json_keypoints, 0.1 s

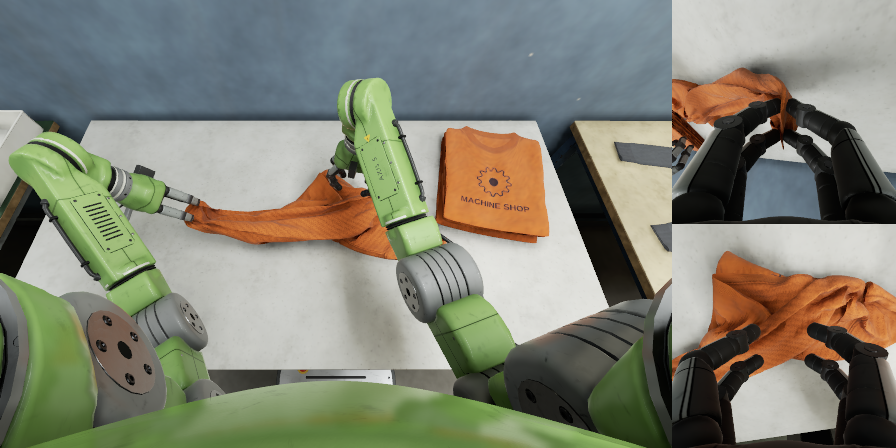R 522 -42 151, 6 2 -100, -27 -96 -4, 46, tips 19 -31 146, 18 31 146, -18 30 146, -18 -31 147. L 441 334 170, 21 -37 -91, 37 89 -27, 0, tips 19 8 148, 18 -8 149, -18 -10 148, -18 6 148. Base. Head 0 63. Camera 96 1 775, 45 0 -89, 0 -100 0
{"right": {"points": [515.2, -44.8, 270.9, 531.1, -10.6, 152.3, 513.1, -73.7, 149.9], "thumb": [18.6, -30.6, 146.1], "index": [18.4, 31.1, 146.1], "middle": [-18.4, 30.3, 146.1], "ring": [-18.4, -31.1, 146.8]}, "left": {"points": [415.6, 377.9, 278.7, 445.0, 342.8, 167.3, 437.6, 325.1, 172.7], "thumb": [18.9, 7.8, 148.0], "index": [18.4, -8.1, 148.8], "middle": [-18.4, -10.2, 148.1], "ring": [-18.4, 6.0, 148.5]}, "base": [0.0, 0.0, 0.000], "head": [-0.001, 1.101]}

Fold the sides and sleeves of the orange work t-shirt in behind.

{"right": {"points": [525.7, -35.8, 265.3, 535.1, -0.5, 146.3, 527.1, -66.1, 144.5], "thumb": [18.7, -30.8, 146.1], "index": [18.4, 31.4, 146.2], "middle": [-18.4, 30.6, 146.1], "ring": [-18.4, -30.5, 146.0]}, "left": {"points": [415.8, 377.9, 278.7, 445.1, 342.9, 167.3, 437.7, 325.1, 172.8], "thumb": [18.7, -12.6, 137.9], "index": [18.4, 22.0, 131.7], "middle": [-18.4, 16.6, 133.3], "ring": [-18.4, -22.5, 131.9]}, "base": [-0.1, 0.2, 0.000]}
